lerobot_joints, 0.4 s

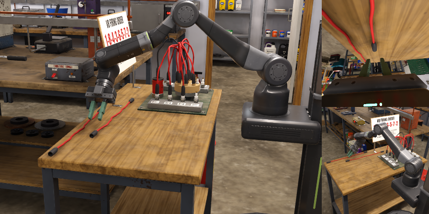R joints -15 66 45 49 63 85, 726 293 74, 2 71 -71, -100 3 0, 28. Torso joints 498. Base. Camera 190 1677 576, 19 -93 -30, -98 -20 2
{"j1.pos": -15.2, "j2.pos": 66.2, "j3.pos": 45.3, "j4.pos": 49.3, "j5.pos": 63.2, "j6.pos": 85.3, "grip.pos": 26, "t1.pos": 498.4, "forward.pos": 0.0, "left.pos": 0.0, "turn_left.pos": 0.0}

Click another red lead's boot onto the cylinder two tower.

{"j1.pos": -15.6, "j2.pos": 67.8, "j3.pos": 44.8, "j4.pos": 50.1, "j5.pos": 62.0, "j6.pos": 84.8, "grip.pos": 26, "t1.pos": 498.4, "forward.pos": 0.2, "left.pos": 0.0, "turn_left.pos": 0.0}
